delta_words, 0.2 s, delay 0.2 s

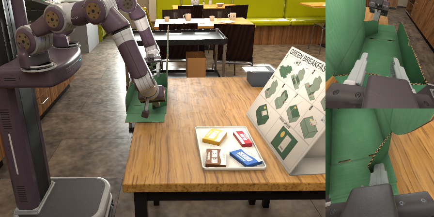R -32 480 1231, 17 64 75, 99 -11 -13, 0. L -62 439 1500, 0 29 -96, -99 10 3, 51. Base. Camera 520, -1 38 93, 100 2 0

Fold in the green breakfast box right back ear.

R left 20 away 40 tipnear 4 cw 9 tipright 8 open 1 L right 1 down 11 tipleft 1 open 3 B500500500
